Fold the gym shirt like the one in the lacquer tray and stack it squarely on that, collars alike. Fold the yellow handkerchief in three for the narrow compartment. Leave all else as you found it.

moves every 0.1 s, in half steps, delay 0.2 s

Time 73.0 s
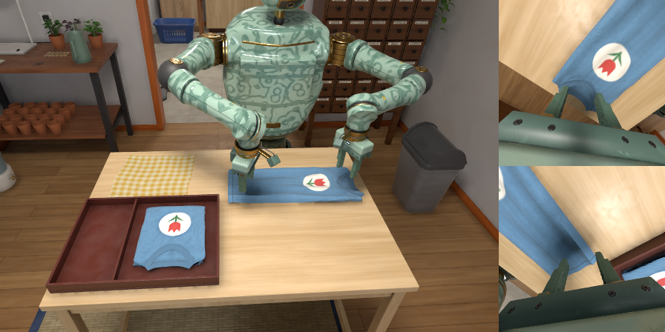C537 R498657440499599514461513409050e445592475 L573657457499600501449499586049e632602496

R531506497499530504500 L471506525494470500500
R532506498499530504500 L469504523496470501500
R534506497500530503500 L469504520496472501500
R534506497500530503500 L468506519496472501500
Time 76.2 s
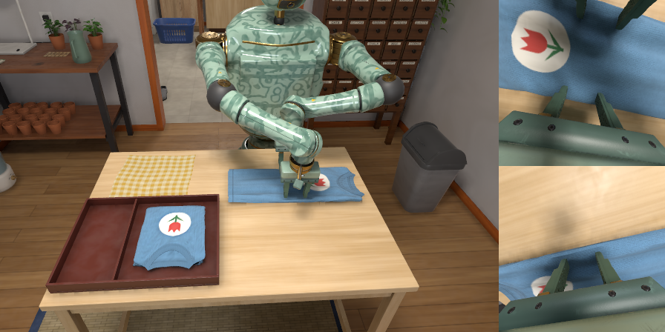C537 R536674445499599514400500497050e478607475 L534674478501599486400500497052e605604483

hold
hold
R503504494 L500506497
L500506497500500500503
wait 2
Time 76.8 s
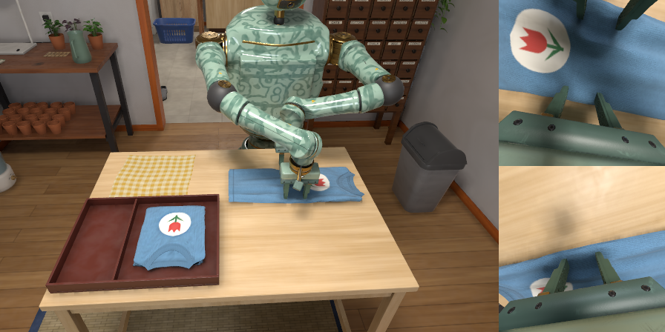C537 R536675445500599514400500497050e479608475 L534675478501599486400500497049e605605483

hold
R503506494
R503508494 L500506497
L499508496
R503508494 L499508496
R503510494
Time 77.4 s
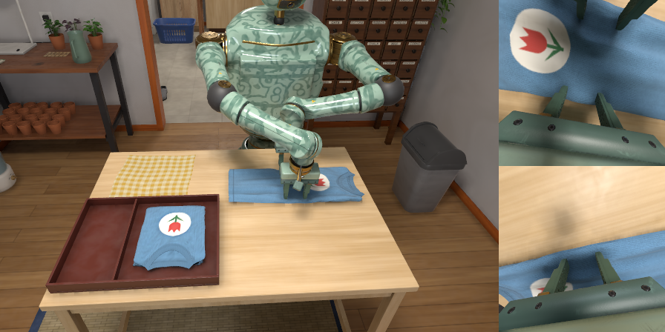C537 R536675445500599514400500497050e479608475 L534675478500599486400500497052e605605483

L500508497500502500497
hold
R503510494
L499506496
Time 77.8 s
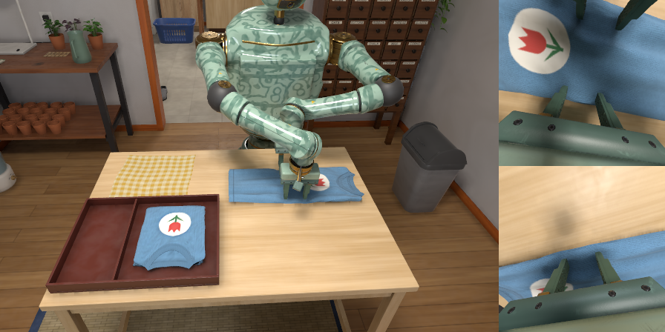C537 R536675445500599514400500497050e479608475 L534675478500599486400500498049e605605483

R503510494501500501503 L499508496
R503510494501500501503
L500506497501500501503
R503510494500500500497
